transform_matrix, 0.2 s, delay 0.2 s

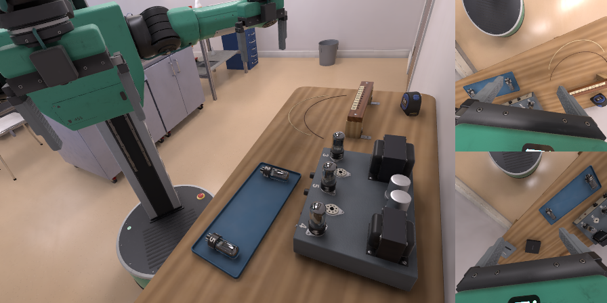R 575 57 353, 0 0 -100, 0 100 0, 110. L 323 472 296, 1 -2 -100, -5 100 -2, 110. Camera 942 134 506, -77 22 -60, 39 90 -18
right matrix: -1.000 0.001 -0.002 0.575 0.001 1.000 -0.002 0.057 0.002 -0.002 -1.000 0.353; gripper: 0.110
left matrix: -0.999 -0.047 0.014 0.323 -0.047 0.999 -0.021 0.472 -0.013 -0.022 -1.000 0.296; gripper: 0.110

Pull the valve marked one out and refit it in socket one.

right matrix: -1.000 0.001 -0.001 0.575 0.001 1.000 -0.001 0.057 0.001 -0.001 -1.000 0.353
left matrix: -0.993 -0.111 0.035 0.337 -0.113 0.993 -0.046 0.478 -0.030 -0.050 -0.998 0.284
